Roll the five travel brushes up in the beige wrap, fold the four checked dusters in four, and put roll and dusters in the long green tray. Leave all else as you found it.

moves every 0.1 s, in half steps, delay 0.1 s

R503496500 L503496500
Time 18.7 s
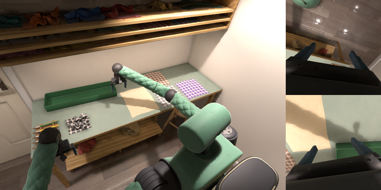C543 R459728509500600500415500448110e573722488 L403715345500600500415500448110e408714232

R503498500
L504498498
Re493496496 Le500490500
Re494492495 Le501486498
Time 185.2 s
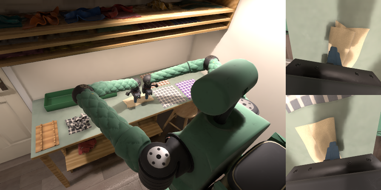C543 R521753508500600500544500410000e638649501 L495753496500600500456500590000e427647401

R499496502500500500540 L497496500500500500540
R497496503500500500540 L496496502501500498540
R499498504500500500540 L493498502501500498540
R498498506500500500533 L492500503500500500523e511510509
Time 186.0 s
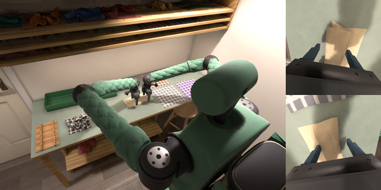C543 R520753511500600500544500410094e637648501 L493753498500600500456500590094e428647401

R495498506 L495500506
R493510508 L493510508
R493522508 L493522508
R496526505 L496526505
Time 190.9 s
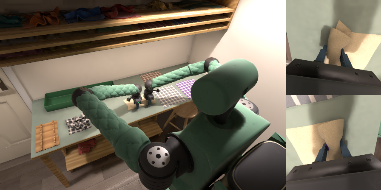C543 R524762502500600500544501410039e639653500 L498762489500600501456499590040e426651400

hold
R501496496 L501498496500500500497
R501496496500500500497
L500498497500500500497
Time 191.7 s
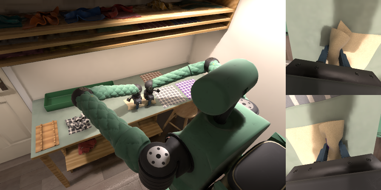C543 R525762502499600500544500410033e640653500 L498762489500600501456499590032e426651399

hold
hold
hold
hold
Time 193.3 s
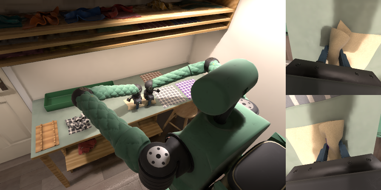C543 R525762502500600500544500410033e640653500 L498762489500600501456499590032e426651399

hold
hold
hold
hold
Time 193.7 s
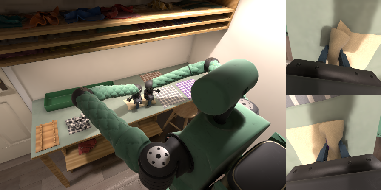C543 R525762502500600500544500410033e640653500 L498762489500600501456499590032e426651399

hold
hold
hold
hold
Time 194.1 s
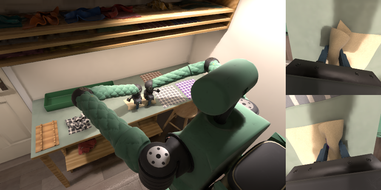C543 R525762502500600500544500410033e640653500 L498762489500600501456499590032e426651399

hold
hold
hold
hold
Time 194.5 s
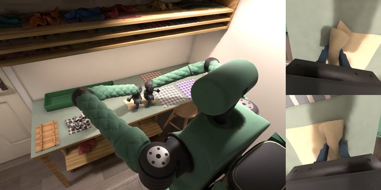C543 R525762502500600500544500410033e640653500 L498762489500600501456499590032e426651399

hold
hold
hold
hold
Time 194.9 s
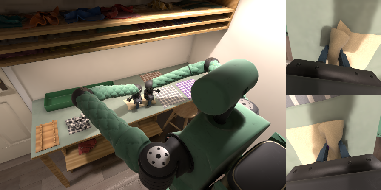C543 R525762502500600500544500410033e640653500 L498762489500600501456499590032e426651399

hold
hold
hold
hold
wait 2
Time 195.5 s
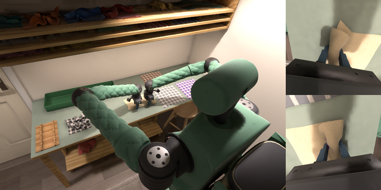C543 R525762502500600500544500410033e640653500 L498762489500600501456499590032e426651399

hold
hold
hold
hold
hold
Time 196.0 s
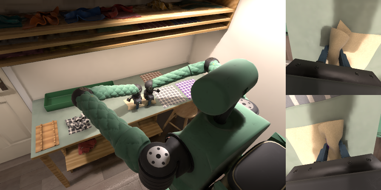C543 R525762502500600500544500410033e640653500 L498762489500600501456499590032e426651399

hold
hold
hold
hold
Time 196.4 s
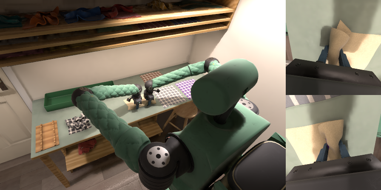C543 R525762502500600500544500410033e640653500 L498762489500600501456499590032e426651399

hold
hold
hold
hold
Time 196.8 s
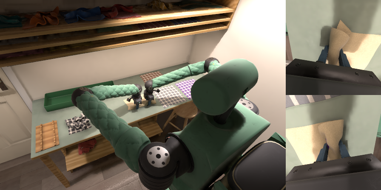C543 R525762502500600500544500410033e640653500 L498762489500600501456499590032e426651399

hold
hold
R500498497500500500507 L500496497500500500509
hold
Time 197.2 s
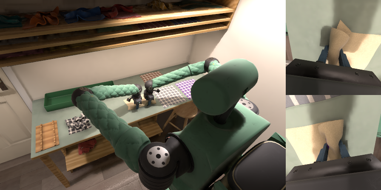C543 R525762502500600500544500410033e640653500 L498762489500600501456499590032e426651399

hold
hold
R500496497501500498508 L500498497500500500508
hold
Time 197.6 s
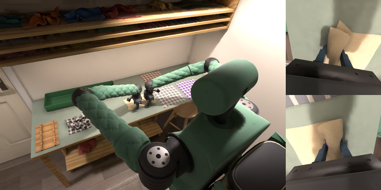C543 R525762502499600500544500410040e640653500 L498762489500600501456499590041e426651399

R500496497500500500500
hold
hold
hold
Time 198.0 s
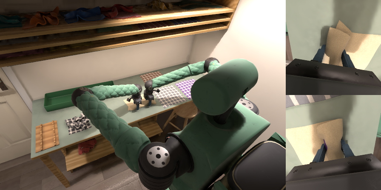C543 R525762502500600500544500410048e640653500 L498762488500600500456499590049e426651399

hold
hold
hold
hold
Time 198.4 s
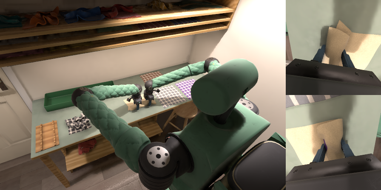C543 R525762502500600500544500410048e640653500 L498762488500600500456499590049e426651399

hold
hold
hold
hold
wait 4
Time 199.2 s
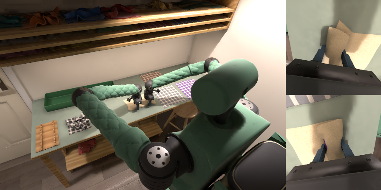C543 R525762502500600500544500410048e640653500 L498762489500600500456499590049e426651399

hold
hold
hold
hold
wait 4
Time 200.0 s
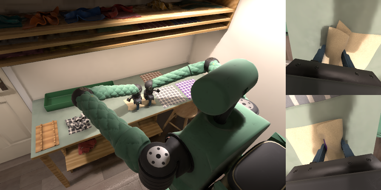C543 R525762502500600500544500410048e640653500 L498762489500600500456499590049e426651399

hold
hold
hold
hold
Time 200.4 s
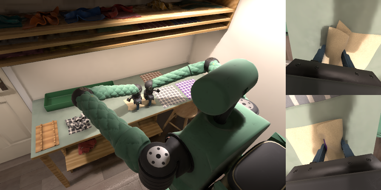C543 R525762502500600500544500410048e640653500 L498762489500600500456499590049e426651399

hold
hold
hold
hold
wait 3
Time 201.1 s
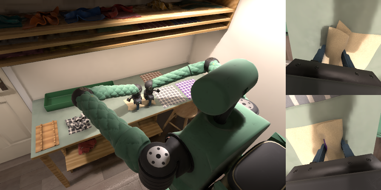C543 R525762502500600500544500410048e640653500 L498762489500600500456499590049e426651399

hold
hold
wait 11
R500494497 L500492497
R500486497 L500486497
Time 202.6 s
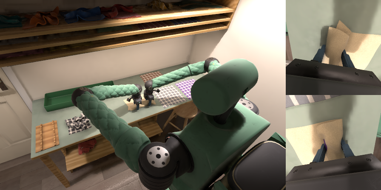C543 R525762502500600500544500410048e640653500 L498762488500600500456499590049e426651399

R500474497 L498474499
R498460499 L498460499e503486505
R497454503e493484502 L496454502
R497458510e490482502 L493458508498500499500
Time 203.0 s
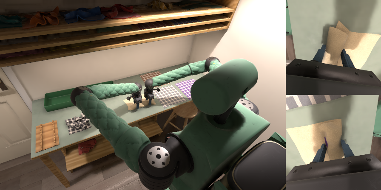C543 R525757502500600500544500410048e641651500 L498757489500600500456499590049e425648399

R493466523498500499497 L483466517498500499496
R488476545 L466476534
R483480559500500500494 L455482546500500500494
R482490561 L458492546
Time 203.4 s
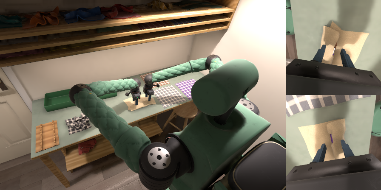C543 R523750508500600500544499410048e640647501 L494750494500600500456500590047e425644399

R480500560e462510502 L459498544e520520520
R479504558e456512502 L461504543e525522524
R479504558502500501496e456516502 L462506541502500501495e526526522
R483506551 L467506535e526528522
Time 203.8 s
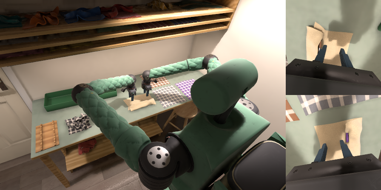C543 R519750522500600499544499410042e635647501 L485750504500600499456501590043e428646401

R487502536 L478502526
R493500515 L491500511
R497496500 L497496500
hold
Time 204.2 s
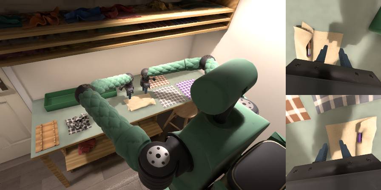C543 R516752531500600499544500410038e631649501 L480752510500600499456501590038e430648403

L500496497
R505502497 L495502496
R517514496 L487514491
R522522495 L484522489
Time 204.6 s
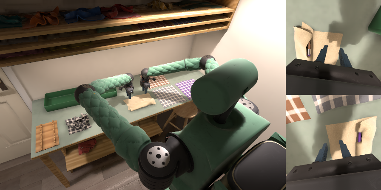C543 R517752530500600500544500410038e632649501 L479752510500600500456500590038e430648403

R518524497 L485524490
R511520496 L491522492
R505520497 L497522495
R500516497 L500516497
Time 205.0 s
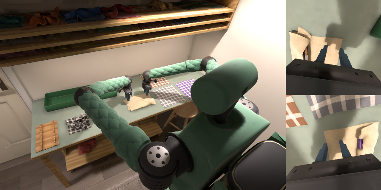C543 R520757530500600500544500410038e634651501 L476758509500600500456500590038e429652402

R500516497 L498514499
R500514497 L500514497e516522511
R500510497 L500512497e516520511
R500506497 L500508497e516520511
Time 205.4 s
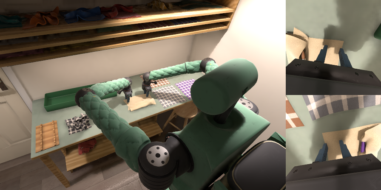C543 R520762530500600500544500410038e633654501 L476762509500600500456500590038e429654402

hold
hold
hold
R501500498498500499495 L500502497500500500496
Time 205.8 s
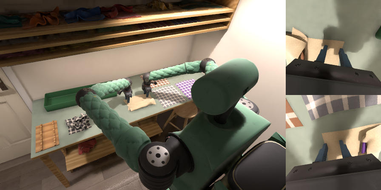C543 R520762530499600500544500410038e633654501 L476762509500600500456500590038e430654402

hold
R500500497
L500502497500500500497
hold
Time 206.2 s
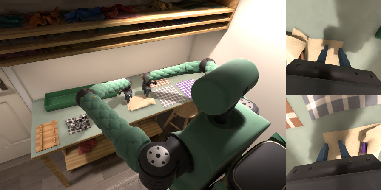C543 R520762530500600499544500410033e633654501 L476762509500600500456500590034e430654402

hold
R500500497500500500495 L500502497500500500497
hold
hold
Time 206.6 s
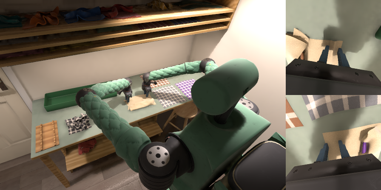C543 R520762530500600500544500410033e633654501 L476762509500600500456500590028e430655402

hold
hold
hold
R500500497500500500496 L500502497500500500496
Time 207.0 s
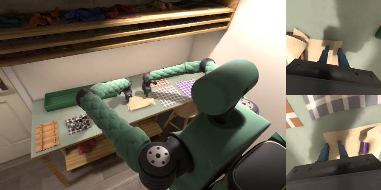C543 R520762530500600500544500410028e633654501 L476762509500600500456500590028e430655402

hold
R500500497500500500497
hold
L500502497500500500497
